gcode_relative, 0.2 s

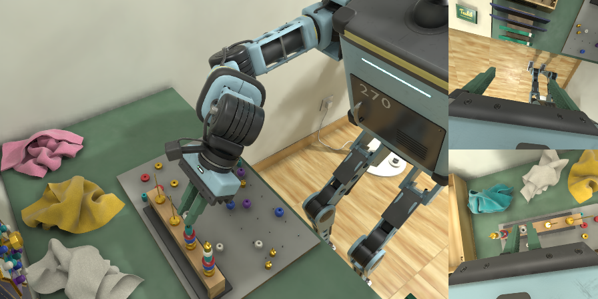R 669 -29 196, 51 0 -86, 0 -100 1, 16. L 356 325 352, 0 0 -100, 0 -100 0, 110. Base. Camera 821 311 743, -40 -57 -72, -82 57 0

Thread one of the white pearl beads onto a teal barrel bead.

T1 G91 G1 X1.8 Y0.0 Z-10.4 A0.0 B0.0 C0.0 S8.2
